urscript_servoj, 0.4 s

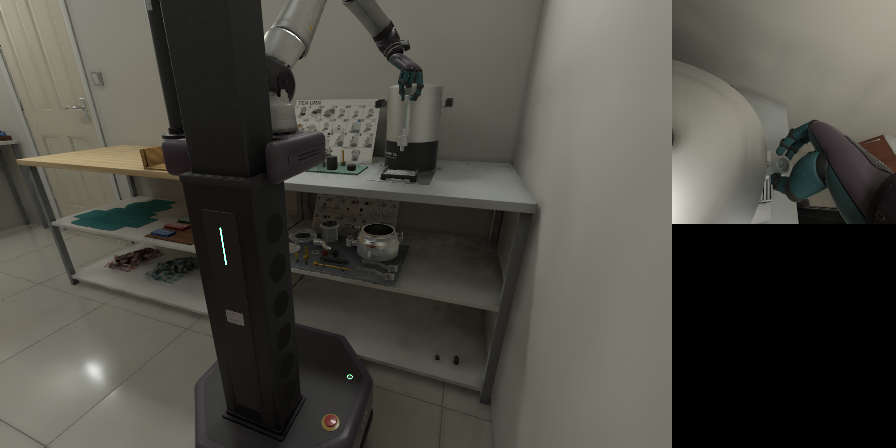R joints 17 37 7 69 -40 86 112, 560 -230 1050, 0 0 -100, -44 -90 -1, 25, tips 15 26 124, 24 67 125, 6 66 124, -10 41 57, -22 40 52. Torso joints 664. Base. Camera -598 -419 1044, 86 35 -37, 37 -93 -2
servoj([0.3018, 0.6510, 0.1272, 1.2101, -0.6947, 1.4977, 1.9574])
rq_move(188)
set_thumb([0.015, 0.026, 0.124])
set_index([0.024, 0.067, 0.125])
set_middle([0.006, 0.066, 0.124])
set_ring([-0.010, 0.041, 0.057])
set_little([-0.022, 0.040, 0.052])
set_torso([0.664])
set_base([0.000, 0.000, 0.0000])

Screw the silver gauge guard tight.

servoj([0.5515, 0.3907, 0.2951, 1.6267, -0.7772, 0.7583, 1.1756])
rq_move(193)
set_thumb([0.015, 0.028, 0.124])
set_index([0.024, 0.065, 0.125])
set_middle([0.006, 0.065, 0.125])
set_ring([-0.010, 0.041, 0.061])
set_little([-0.021, 0.040, 0.056])
set_base([0.000, 0.000, 0.0003])
